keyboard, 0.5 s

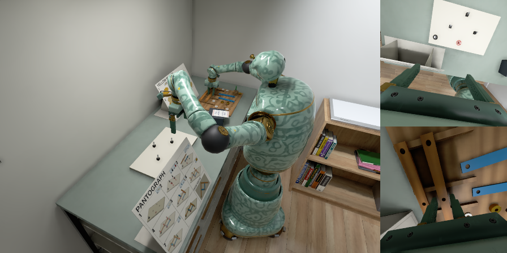R 184 905 1572, 0 100 0, 90 0 -43, 30. L -41 592 757, 0 100 0, 44 0 90, 110. Base. Camera 937, 0 63 78, 100 -1 0

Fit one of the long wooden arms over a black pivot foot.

R> r11 s3 x30
